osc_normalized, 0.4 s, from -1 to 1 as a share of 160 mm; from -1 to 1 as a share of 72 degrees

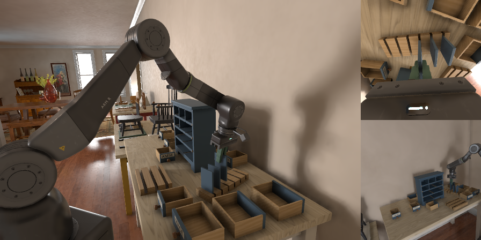R 389 523 916, -21 12 -97, -48 -88 0, 7. Base. Camera 533 -231 1252, -38 90 -21, 93 38 -4

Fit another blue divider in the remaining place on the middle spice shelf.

[-0.312, 0.060, 0.120, -0.026, -0.205, 0.079, 0.99, 0.000, 0.000, 0.000]
